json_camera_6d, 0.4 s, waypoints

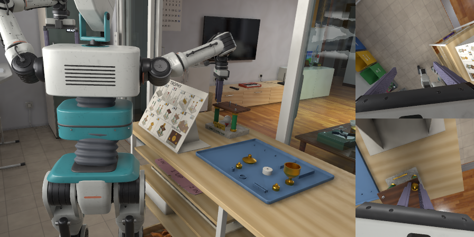R 221 -107 1617, -5 95 32, -10 -32 94, 24. L -578 -328 1487, -5 95 32, 99 1 12, 128. Base. Camera 567, 5 -95 -32
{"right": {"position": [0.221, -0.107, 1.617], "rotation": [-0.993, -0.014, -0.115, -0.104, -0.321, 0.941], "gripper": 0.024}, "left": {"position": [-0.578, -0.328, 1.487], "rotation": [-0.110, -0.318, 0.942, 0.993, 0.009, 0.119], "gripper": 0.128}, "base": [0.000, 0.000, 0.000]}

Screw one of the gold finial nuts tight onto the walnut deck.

{"right": {"position": [0.221, -0.099, 1.619], "rotation": [-0.993, -0.012, -0.115, -0.105, -0.319, 0.942], "gripper": 0.017}, "left": {"position": [-0.578, -0.328, 1.487], "rotation": [-0.110, -0.319, 0.942, 0.993, 0.009, 0.119], "gripper": 0.128}, "base": [0.000, 0.000, 0.000]}
